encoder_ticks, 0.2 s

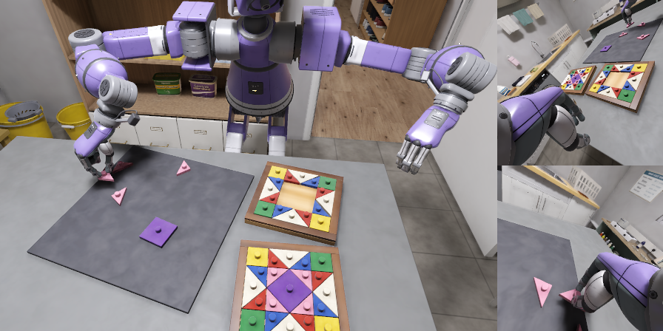R joints 116 77 -88 122 50 -89 92, 483 -371 66, 0 0 -100, 69 -72 0, 3, tips 15 33 125, 16 58 125, 7 44 68, -10 41 60. L joints 32 81 19 102 104 -79 -29, 445 404 151, 0 0 -100, -76 65 0, 25, tips 15 -27 124, 21 -67 125, 4 -67 125, -12 -67 122. Torso joints 367. Base. Camera 1040 86 638, -74 -8 -67, -11 99 1
3368,2922,1045,3437,2622,1033,3098,3,15,33,125,16,58,125,7,44,68,-10,41,60,2408,2975,2267,3214,3228,1154,1721,25,15,-27,124,21,-67,125,4,-67,125,-12,-67,122,367,0,0,2048

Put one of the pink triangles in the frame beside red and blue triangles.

3401,2880,1013,3475,2626,1033,3099,0,15,38,123,17,52,124,7,44,68,-10,41,60,2409,2975,2268,3214,3228,1153,1721,25,15,-27,124,21,-67,125,4,-66,125,-12,-67,122,366,0,0,2048
